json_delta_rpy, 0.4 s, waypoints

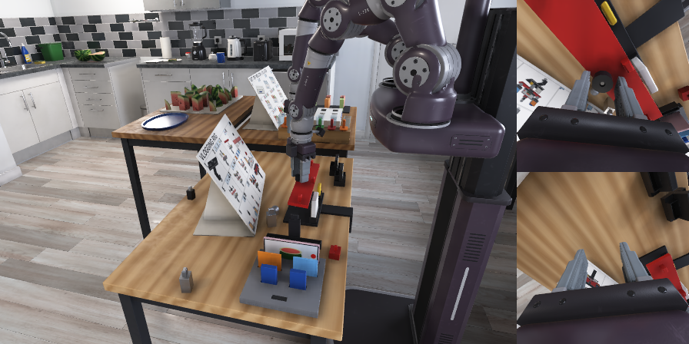R 408 -276 181, 0 1 -100, -92 40 0, 52. L 350 1 123, 1 0 -100, -68 73 -1, 40. Base. Camera 205 971 607, 26 -86 -43, -96 -27 -3

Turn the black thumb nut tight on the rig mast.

{"right": {"position": {"x": -0.2, "y": -0.1, "z": 0.0}}, "left": {"position": {"x": -1.1, "y": -0.1, "z": 0.2}, "rotation": {"roll": 0.0, "pitch": 0.5, "yaw": 54.1}}, "base": {"forward": 0.1, "left": 0.0, "turn_left": 0.0}}
